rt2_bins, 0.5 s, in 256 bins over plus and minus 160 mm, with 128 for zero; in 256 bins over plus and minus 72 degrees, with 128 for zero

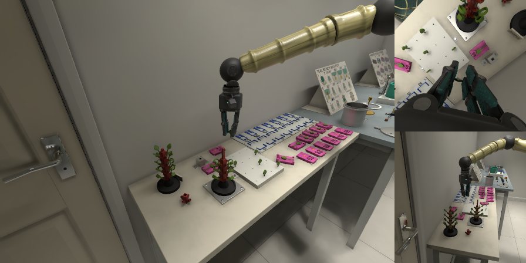R 866 -25 156, -7 10 -99, 86 51 -1, 20. Camera 400 473 506, 72 -52 -46, -61 -79 -7

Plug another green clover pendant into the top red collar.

0 135 170 149 110 119 40 255
